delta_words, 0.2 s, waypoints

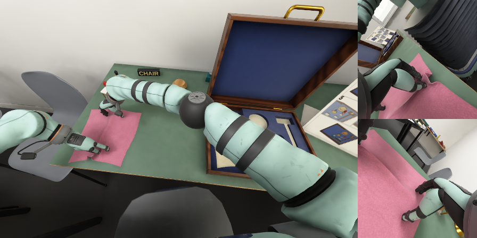R -291 475 312, -1 100 1, -99 -1 12, 64, tips 14 1 105, 18 76 106, 4 80 106. L -307 474 139, 2 100 1, -99 2 12, 14, tips 15 -30 105, 18 -42 103, 2 -71 107. Base. Head -7 44. Camera 488, 3 85 53, 100 -3 0

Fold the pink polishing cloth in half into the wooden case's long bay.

R right 1 down 4 tipright 1 close 41t503529500i502485500m499487502 L left 3 down 7 tipleft 1 close 14t502495499i500501500m500514499 B500500500
